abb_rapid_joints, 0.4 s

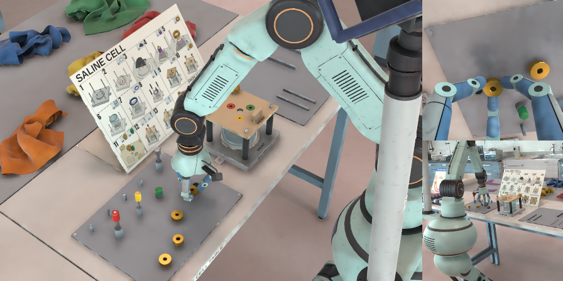R joints -22 29 113 -6 31 -23, 401 175 35, 0 0 -100, 63 77 0, 25, tips 0 -20 146, 18 10 146, -17 11 147. Torso joints 269. Base. Camera -181 870 1100, 43 -57 -70, -80 -60 -1
MoveAbsJ [-22.4,29.1,112.8,-6.3,30.6,-23.1], vmax, fine, tool0;
g_MoveTo 24.5;
Set_thumb [0.0,-19.7,146.5];
Set_index [18.4,10.4,146.0];
Set_middle [-17.0,10.6,146.5];
Set_torso [268.8];
Set_base [0.0,0.0,0.0];

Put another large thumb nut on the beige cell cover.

MoveAbsJ [-19.1,20.3,115.9,-4.6,35.9,-43.8], vmax, fine, tool0;
g_MoveTo 9.6;
Set_thumb [0.0,-10.8,142.6];
Set_index [7.3,4.4,141.0];
Set_middle [-5.3,2.5,140.8];
Set_base [-0.1,0.1,0.0];
